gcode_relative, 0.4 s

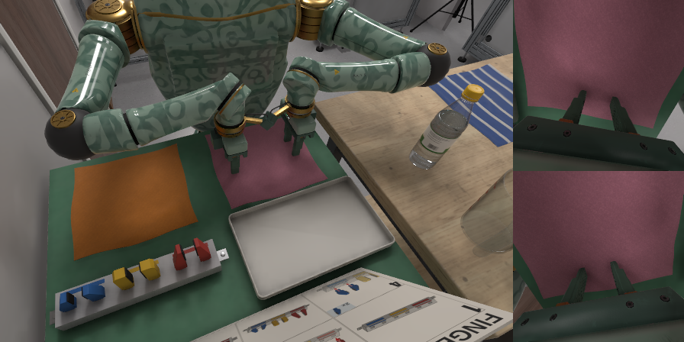R 365 -18 13, -1 0 -100, 99 14 -1, 44. L 339 152 17, 1 0 -100, -99 -13 -1, 44. Base. Camera 835 -77 595, -59 16 -80, 21 98 4

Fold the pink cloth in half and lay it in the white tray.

T1 G91 G1 X0.6 Y0.1 Z-2.9 A0.0 B0.0 C0.0 S43.8
T2 G91 G1 X0.0 Y0.3 Z-2.4
